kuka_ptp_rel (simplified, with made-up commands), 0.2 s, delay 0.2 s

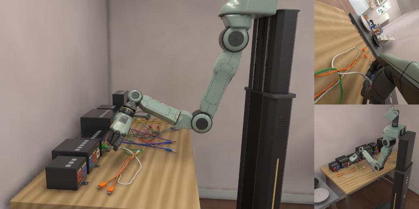R joints 15 13 102 39 -91 -87, 616 -3 73, 36 -5 -93, 27 96 5, 0, tips 22 42 128, 25 68 130, 8 54 75, -13 52 67. Torso joints 656. Base. Camera 646 1164 525, -18 -96 -20, -98 18 1

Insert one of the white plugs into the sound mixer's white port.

PTP_REL {A1 0.46, A2 0.16, A3 -1.77, A4 0.01, A5 1.25, A6 -1.03}
GRIP(0.0)
SET_middle({middle_x 0.0, middle_y 0.0, middle_z 1.1})
